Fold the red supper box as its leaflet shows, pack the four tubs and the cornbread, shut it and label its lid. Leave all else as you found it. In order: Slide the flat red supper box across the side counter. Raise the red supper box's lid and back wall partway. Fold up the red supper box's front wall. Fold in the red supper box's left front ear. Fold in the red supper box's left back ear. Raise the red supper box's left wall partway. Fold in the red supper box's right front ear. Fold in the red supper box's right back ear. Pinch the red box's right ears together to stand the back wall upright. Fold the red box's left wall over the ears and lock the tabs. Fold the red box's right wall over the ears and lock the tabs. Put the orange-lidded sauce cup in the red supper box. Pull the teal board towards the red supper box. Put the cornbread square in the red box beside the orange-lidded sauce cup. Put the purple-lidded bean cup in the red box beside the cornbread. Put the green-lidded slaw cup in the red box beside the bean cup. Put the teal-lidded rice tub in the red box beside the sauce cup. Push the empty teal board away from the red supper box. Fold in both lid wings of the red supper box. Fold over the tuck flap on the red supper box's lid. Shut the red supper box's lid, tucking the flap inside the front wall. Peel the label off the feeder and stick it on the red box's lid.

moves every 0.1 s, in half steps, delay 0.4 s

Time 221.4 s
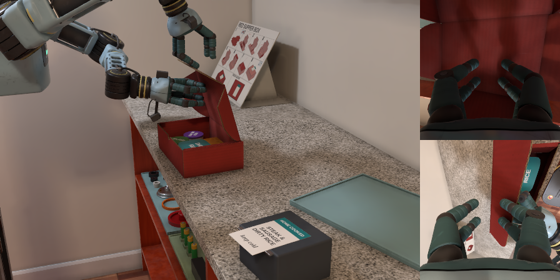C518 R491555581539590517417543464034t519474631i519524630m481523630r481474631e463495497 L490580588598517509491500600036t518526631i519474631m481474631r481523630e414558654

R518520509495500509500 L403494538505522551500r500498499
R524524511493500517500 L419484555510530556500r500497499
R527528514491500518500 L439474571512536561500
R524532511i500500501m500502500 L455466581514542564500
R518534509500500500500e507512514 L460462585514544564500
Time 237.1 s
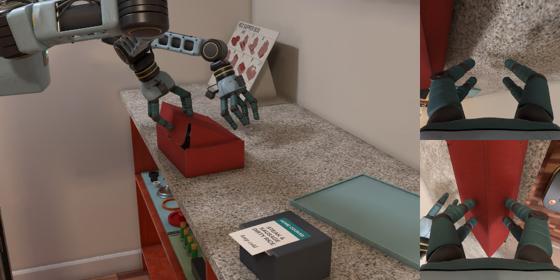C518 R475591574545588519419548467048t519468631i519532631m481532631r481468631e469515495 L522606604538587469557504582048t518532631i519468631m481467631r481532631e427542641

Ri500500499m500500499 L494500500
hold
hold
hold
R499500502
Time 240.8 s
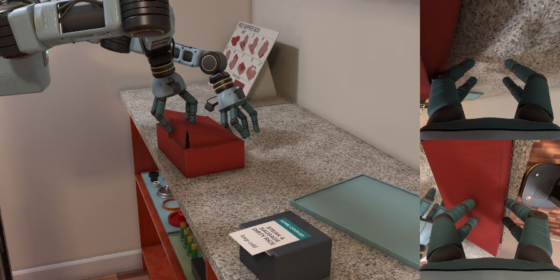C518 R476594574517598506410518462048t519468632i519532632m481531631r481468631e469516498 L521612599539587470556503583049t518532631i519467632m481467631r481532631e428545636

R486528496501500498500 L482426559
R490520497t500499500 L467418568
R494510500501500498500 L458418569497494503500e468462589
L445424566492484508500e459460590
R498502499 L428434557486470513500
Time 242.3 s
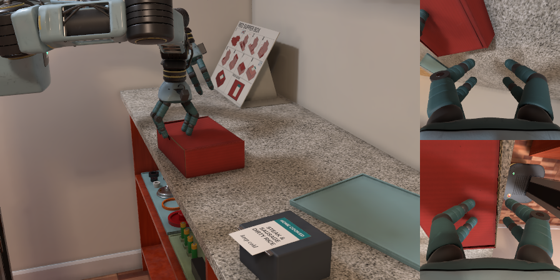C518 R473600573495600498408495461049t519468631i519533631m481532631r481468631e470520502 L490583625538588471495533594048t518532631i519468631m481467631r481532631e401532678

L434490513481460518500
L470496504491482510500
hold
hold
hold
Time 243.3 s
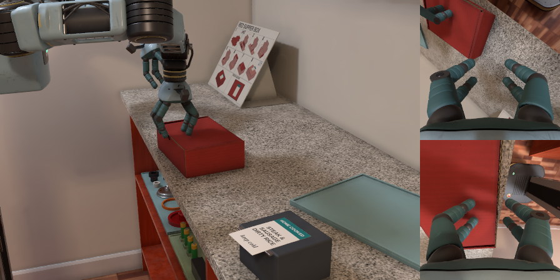C518 R473600573495600498408495461049t519468631i519533631m481532631r481469631e470520502 L462578632534588468435547559048t518532631i519468631m481467631r481532631e377528688

Rr500498500
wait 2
R499472498t500505500i500492500m500495500r500504500
R501444498500502500500i500490500
R506426493503506503500i500495500m500495500 L499498498
R516426486509516506500t500504500i500495500m500495500r500505500
R542440468517534515500t500504500m500495500
R566454454525552523500t500504500m500496500r500504500
R582470443529562529500t500504499i500493498m500492498r500507498
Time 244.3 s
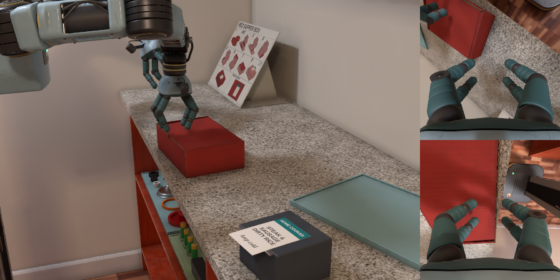C518 R474594573495600498408495462038t519472631i519526631m481529631r481471631e470518501 L462578632534588468435547559048t518532631i519468631m481467631r481532631e377528688

R584478442531566529500t500514496i500478492m500478492r500522493
R582484442532566527500t500503500i500495499m500495499r500505499
R580484441532568527500t500497502i500507502m500506502r500495502e475520441
R580484441530568527500
R580484443529568529500t500496501
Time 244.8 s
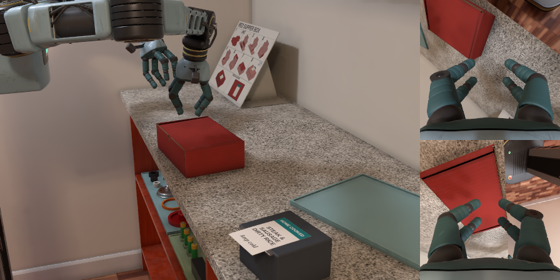C518 R486583565483597518402484493025t519478630i519520630m481520630r481478630e467517487 L462578632534588468435547559048t518532631i519468631m481467631r481532631e377528688

R580484443532566527500
R580484443532566527500
R580484443532566527500
R579484445532568527500
R579484445532568527500
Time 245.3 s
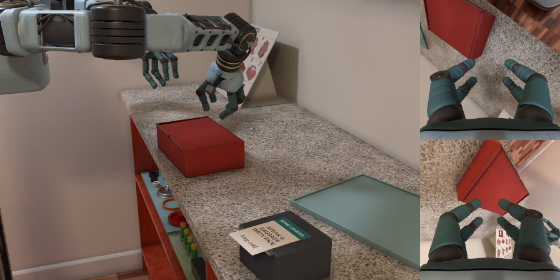C518 R504579553481584551416459536028t519478631i519522631m481522631r481478631e461523473 L462578632534588468435547559048t518532631i519468631m481467631r481532631e377528688

R577484446532568527500e490512485
R577484446532566527500
R576484448532568527500
R576484448530568527500e487528488
R576484448530568527500e488534491
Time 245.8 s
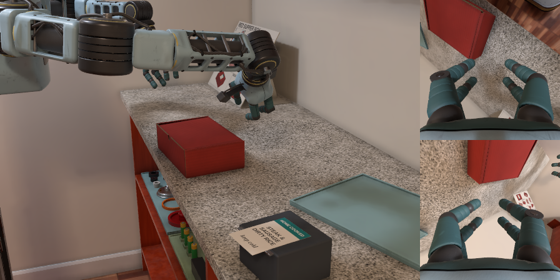C518 R524575541498565576454432557029t519477631i519523631m481522631r481477631e456527466 L462578631534588468435547559048t518532631i519468631m481467631r481532631e377528688

R576484448532568527500e488534492
R571484451531564525500e492530498 Le503494503
R548488468522544516500
R520492487511522507500
hold
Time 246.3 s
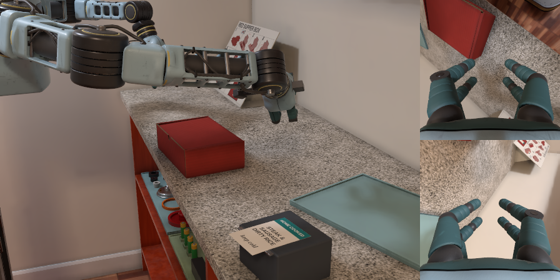C518 R542571529528548583501414550029t519477631i519523631m481522631r481477631e453532463 L462578631534588468435547560048t518532631i519468631m481467631r481532631e377529688

R497498503
hold
B500500499
B500500493
B499499480
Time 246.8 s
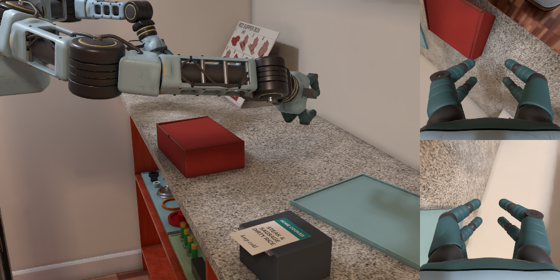C518 R551569523544542579521409537029t519477631i519523631m481522631r481477631e452535463 L462578631534588468435547560048t518532631i519468631m481467631r481532631e377528688

B498498466
B498497453
B497497442
B497496434
B497496429
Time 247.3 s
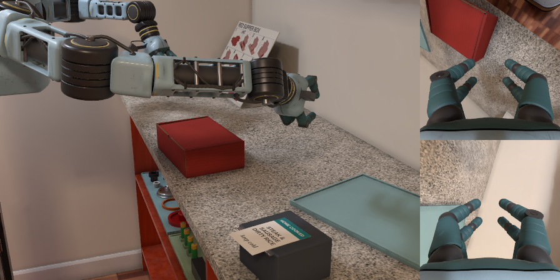C518 R549569516548542577522409536029t519477631i519523631m481522631r481477631e449536460 L465578628533588467437547562048t518532631i519468631m481467631r481532631e380528687

B497496426
B496496426
B496496430
B497497437
B498497446
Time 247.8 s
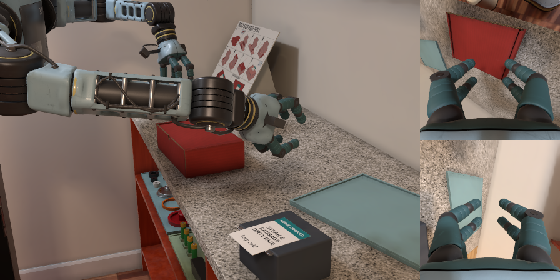C518 R533569471564542564530409530029t519477631i519523631m481522631r481477631e425535442 L477578600524588460453547575048t518532631i519468631m481467631r481532631e407528679

B498498457
B498499471
B499499485
hold
hold
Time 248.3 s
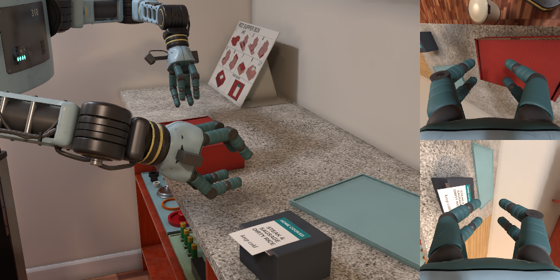C518 R506569432578542547536409522029t519477631i519523631m481522631r481477631e393536429 L482578570514588456472547584048t518532631i519468631m481467631r481532631e434528663

hold
R498498501
hold
hold
hold
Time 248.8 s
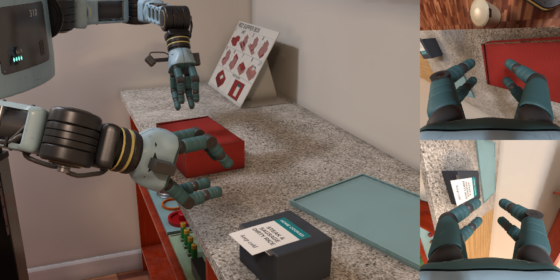C518 R501569427579542544537409521029t519477631i519523631m481522631r481477631e385536427 L483578565512588455476547585048t518532631i519468631m481467631r481532631e440528658

hold
R497532503
R495568503e509540511
R493594504500502500500e506558516
R493598504e511564520
R493598502e512562526
R493592502500502500500e515556527
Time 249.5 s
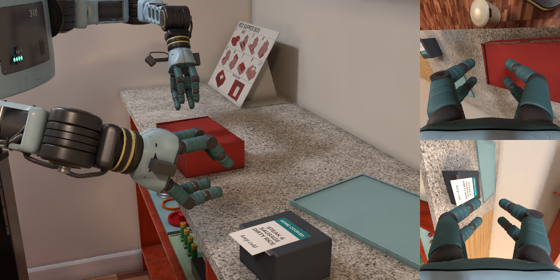C518 R501571427579542544537409521029t519477631i519523631m481522631r481477631e385536427 L483578566512588455476547585048t518532631i519468631m481467631r481532631e440528658

R493564504
hold
hold
R498498501
hold
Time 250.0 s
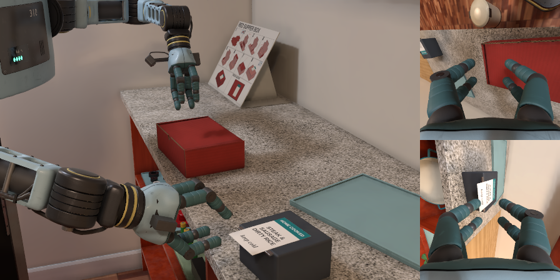C518 R500592427580542544537409520029t519477631i519523631m481522631r481477631e388549432 L483578566512588455476547585048t518532631i519468631m481467631r481532631e440528658

hold
hold
hold
R497496503
hold
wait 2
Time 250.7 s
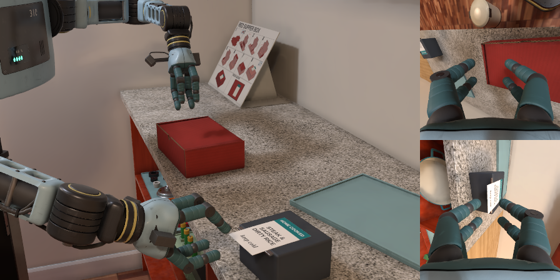C518 R500596427580542543537409520029t519477631i519523631m481522631r481477631e388551433 L483578566512588455476547585048t518532631i519468631m481467631r481532631e440528658

R514506510
R528514518
R540520528
R542520528
R542520528
R537518525
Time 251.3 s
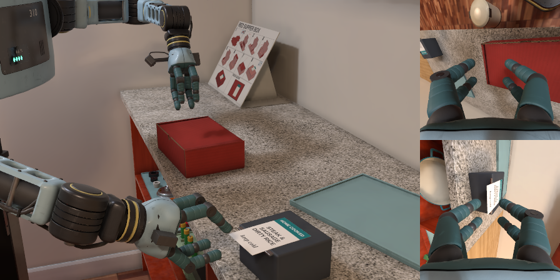C518 R501597428580542543537409520029t519477631i519523631m481522631r481477631e389551433 L482578566512588455476547585048t518532631i519468631m481467631r481532631e440528658

R524512517
R510506509
hold
hold
hold
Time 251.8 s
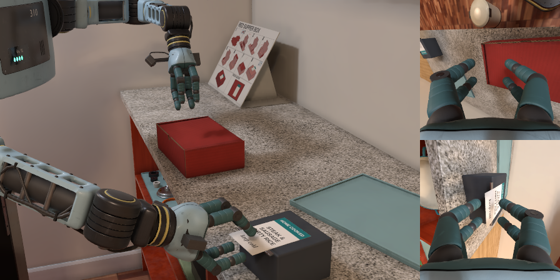C518 R511602434580542543537409520029t519477631i519523631m481522631r481477631e399555440 L483578566512588455476547585048t518532631i519468631m481467631r481532631e440528658

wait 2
Rt500505500i500496500m500496500r500504500
hold
Rt500505500i500496500m500495500r500504500
Rt500505500i500496500m500496500r500504500
Rt500505500i500496500m500496500r500504500
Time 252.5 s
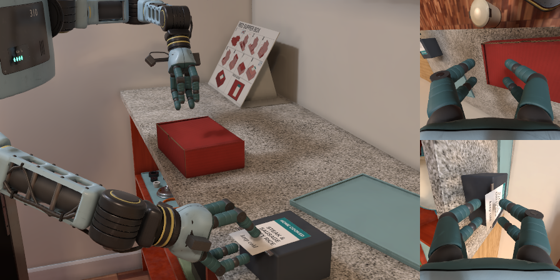C518 R512603434580542543537409520029t519477631i519523631m481522631r481477631e401555441 L483578566512588455476547585048t518532631i519468631m481467631r481532631e440528658

Rt500505500i500496500m500496500r500504500
Rt500505500i500496500m500496500r500504500
Rt500505500i500496500m500496500r500504500
Rt500505500i500496500m500496500r500504500
Rt500505500i500496500m500496500r500504500
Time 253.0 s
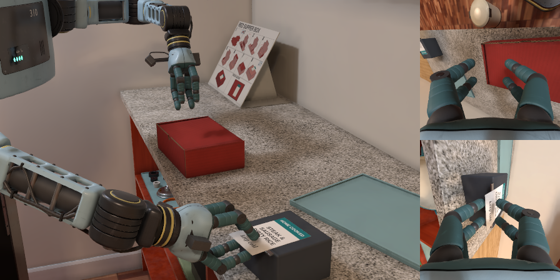C518 R512603434580542543537409520015t519485631i519517631m481516631r481483631e401555441 L483578566512588455476547585048t518532631i519468631m481467631r481532631e440528658

Rt500504500i500496500m500496500r500504500
Rt500503500i500496500m500496500r500504500
Ri500501500m500495500r500504500
Rt500501499i500501500m500498500r500504500
Rt500503499i500496499m500498499r500502499
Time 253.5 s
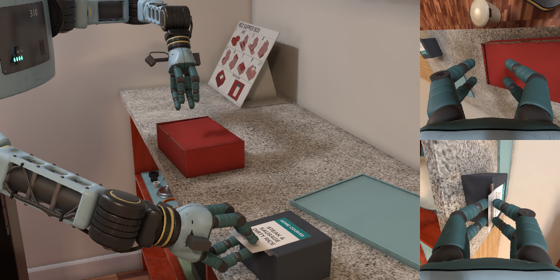C518 R512602434580542543537409520002t519493631i519511631m481511631r481489631e401555441 L483578566512588455476547585048t518532631i519468631m481467631r481532631e440528658

Rt500506497i500490496m500493496r500506497
Ri500490496m500491495r500507496
Rm500491496r500506497
hold
Ri500492497
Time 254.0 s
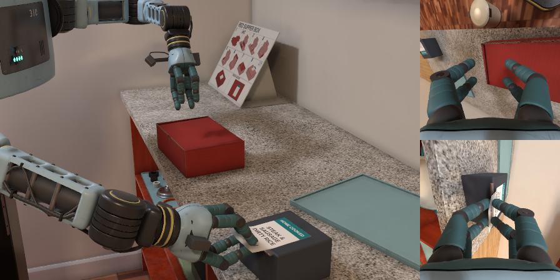C518 R511602434580542543537409520000t519495631i519511631m481508632r481493631e401555441 L482578566512588455476547585048t518532631i519468631m481467631r481532631e440528658

R498492501
R496482501499502502500m500492497
R494470498
R488462497
R483456493498500501500
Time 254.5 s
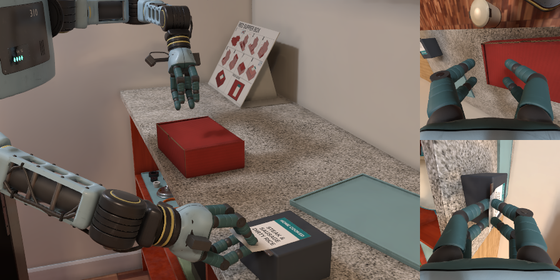C518 R512602434580542543537409520000t519496631i519509631m481508631r481494630e401555441 L483578566512588455476547585048t518532631i519468631m481467631r481532631e440528658

R483452493
R483446493497498503500
R479436492498498506500
R478424490495500509500e475450470
R474418489495500509500e474448472
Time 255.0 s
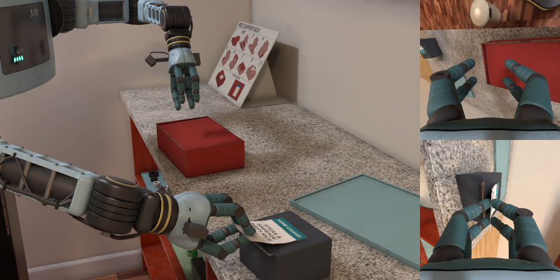C518 R510596433580543542538410520000t519496631i519508631m481507631r481494630e397552437 L482578566512588455476547585048t518532631i519468631m481467631r481532631e440528658

R477434492496500507500e481458480
R485460496
hold
hold
hold
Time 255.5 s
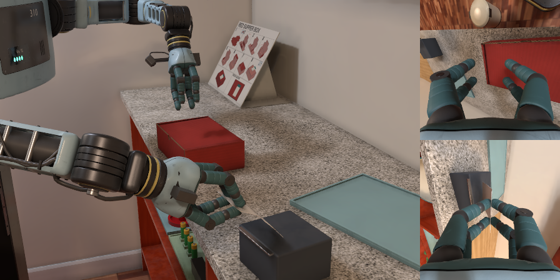C518 R506582431578549540543413523000t519496631i519508631m481507631r481494630e391543431 L483578566512588455476547585048t518532631i519468631m481467631r481532631e440528658

hold
R491500547 L501500534512528495500t500488500i500512500m500512500r500488500
R483500593 L505502564521556491500
R478502627499502502500 L510504586528576489500t500487500i500512500m500512500r500488500
R476500634 L509504589530582488500t500494500i500511500m500511500r500489500
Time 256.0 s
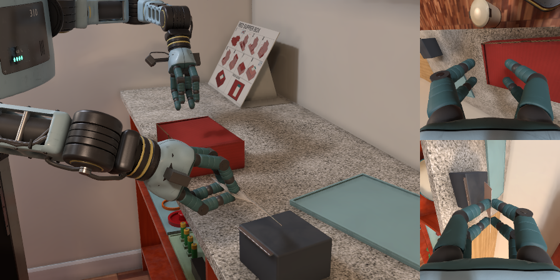C518 R505577430577550540544413523000t519496631i519508631m481507631r481494630e389540429 L483578566512588455476547585048t518532631i519468631m481467631r481532631e440528658

R476500634500502500500 L511504590532582488500t500494500i500504500m500505500r500495500
R476502632e501478496 L509504589532582488500i500504500m500505500r500495500
R476502632500500500500e513478499 L509504588532582488500t500496499i500503499m500504499r500496499
R474502632501500502500e520490503 L507506587532582488500t500492497i500511496m500511496r500488496
R474502634 L507506589535582487500t500499500i500502500m500501500r500499500
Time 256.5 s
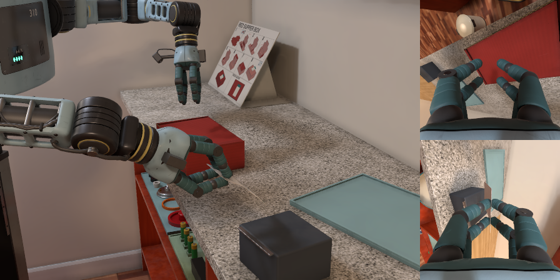C518 R502578449577551539545414523000t519496631i519508631m481507631r481494630e384539427 L484579578502594465515534593021t518518631i519481631m481481631r481519631e438528660

R476502634499502502500 L508504585532576488500t500502501
R477502631 L505502559523554492500
R477500629500504500500 Li500498501
R478500627
R477500629
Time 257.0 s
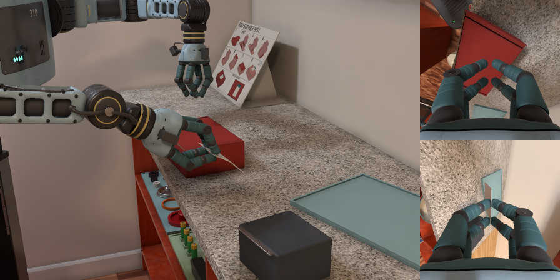C518 R497579479577552538546414523000t519496631i519508631m481507631r481494630e386536427 L486581599498599490571509570005t518510630i519490629m481490629r481509629e436527661

R477500629501502498500
R477502631500504500500e566548562
R475502630
R475502630
R476502628500502500500
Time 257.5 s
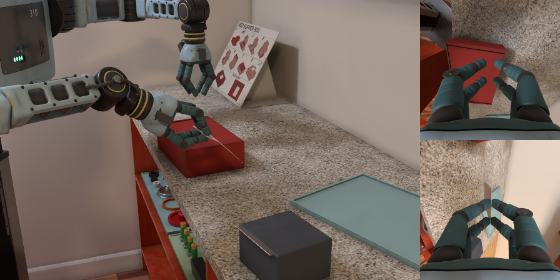C518 R493580508577552536547415523000t519496631i519508631m481507631r481494630e396546434 L487581606500600500586500551011t518514631i519487631m481486631r481513631e435526663

R476502628e560536599
R476502628500502500500e557528605
R476500628500502500500e551522611
R476502628e543518615
R476500620500502500500e532514612
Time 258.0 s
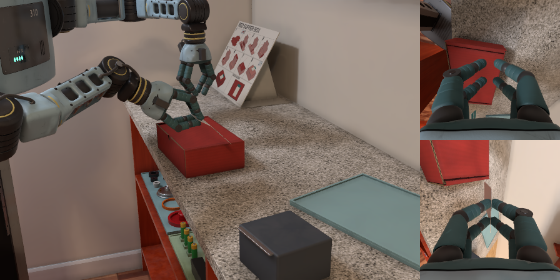C518 R488580538578553535548415522000t519496631i519508631m481507631r481494630e411557451 L487581607500600500586500551011t518514631i519487631m481486631r481513631e435526662

R482500582e518508578
R490500539
hold
hold
Rt500504499i500491496m500492496r500504498
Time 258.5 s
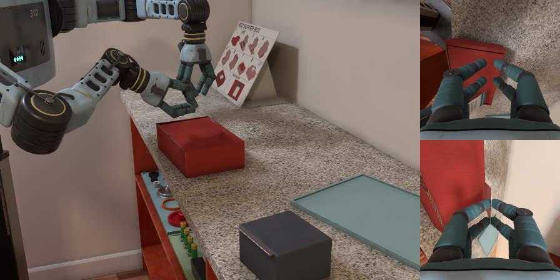C518 R484581568578553533548415521000t519496631i519508631m481507631r481494630e422562476 L487581607500600500586500551011t518514631i519487631m481486631r481513631e435526662

hold
hold
hold
R497500495
hold
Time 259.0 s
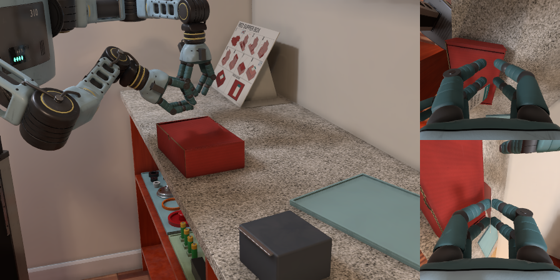C518 R483581572578553533549415521000t519496631i519508631m481507631r481494630e423563481 L487581606500600500586500551011t518514631i519487631m481486631r481513631e435526662

hold
hold
hold
R496510499 L508504479
R494522498 L518510457
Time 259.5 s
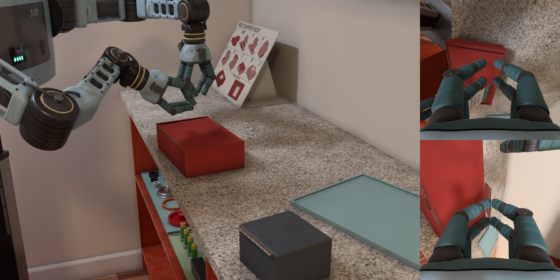C518 R483581572578553533549415521000t519496631i519508631m481506630r481493630e423563480 L487581607500600500586500552011t518514631i519487631m481486631r481513631e435526662

R495530496 L524514442e546502461
R495532495 L525514438e548500455
R491532494 L525514438e543502456
R489532495 L525514440e542504453
R487530494 L524514442
R487530494 L524514442
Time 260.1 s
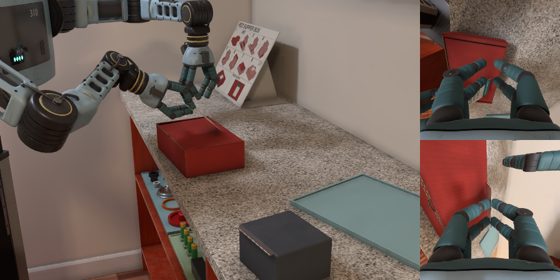C518 R482585572578553533549415521000t519496631i519508631m481506630r481493630e422564480 L490583601500600500586500552011t518514631i519487631m481486631r481513631e440527658

R487530494 L524520442
R489528495 L521524446
R491520495 L513532458
L503538472
L496544484
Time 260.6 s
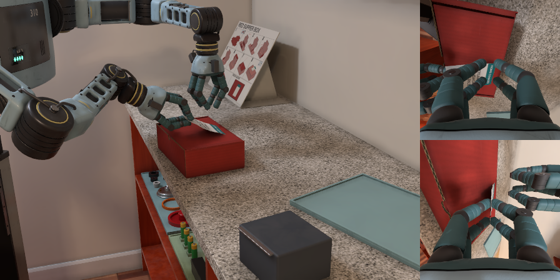C518 R481592571578553533549415521000t519496631i519508631m481506630r481493630e419567479 L496586588499600500586501552011t518514631i519486631m481486631r481513631e449528648

L493542494
L493534496
R498498499 L494524498
L497518497
L496516499
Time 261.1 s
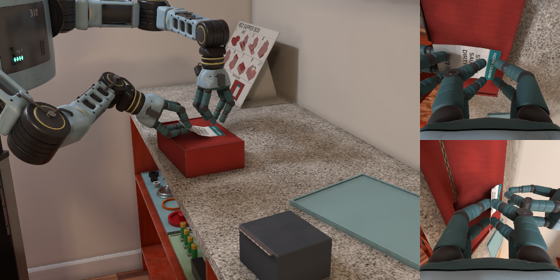C518 R479596571578553533549415521000t519496631i519508631m481506630r481493630e418569479 L499594579499600500586500552011t518514631i519486631m481486631r481513631e454531640

hold
L496512499
Rm500494497r500504499
Lr500501501
Lt500502501
